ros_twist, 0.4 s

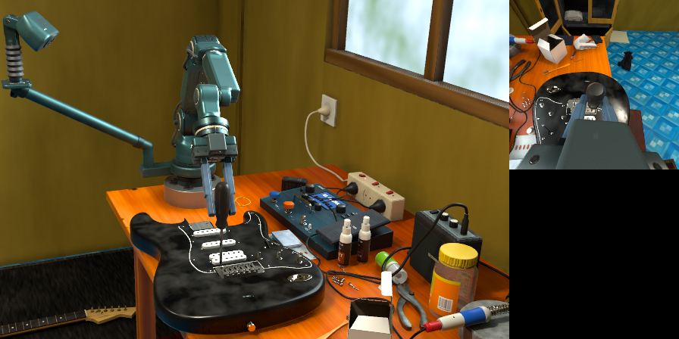R 454 -95 888, 67 -11 -74, -15 -99 1, 26. Camera 1474 -485 1359, -86 38 -34, 40 92 3

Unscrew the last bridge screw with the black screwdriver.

twist: {linear: {x: 0.001, y: 0.003, z: 0.000}, angular: {x: 0.02, y: 0.00, z: -0.53}}
gripper: {position: 0.000}
